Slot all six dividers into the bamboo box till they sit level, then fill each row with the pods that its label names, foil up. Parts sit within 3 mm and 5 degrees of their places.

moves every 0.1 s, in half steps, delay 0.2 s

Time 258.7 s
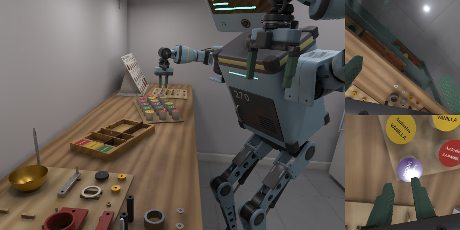C518 R492581638499600498403498474026e569532649 L563527405501600500546499411110e638481388

R529498607500516500500e523498499
R529498605500518500500e512498500
R529500605501518498500e503496499
R529500605503516499500e498498499
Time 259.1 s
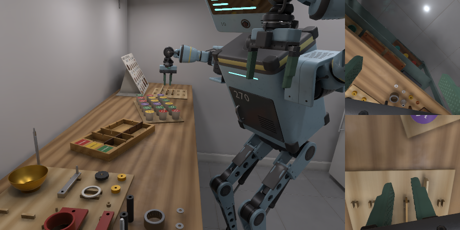C518 R497581658499600498401498484026e573532649 L563527405500600499546499411110e638481388

R524498598502514501500e491498500
R523498588500514500500e481498501
R518500571500512500500
R513500555501508498500
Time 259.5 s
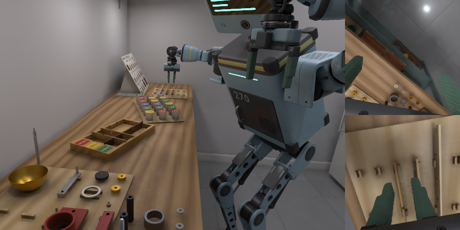C518 R503581681499600498400499497026e573532649 L563527405500600500546499411110e638482388

R508500532503504499500
R501500510502502501500
hold
hold
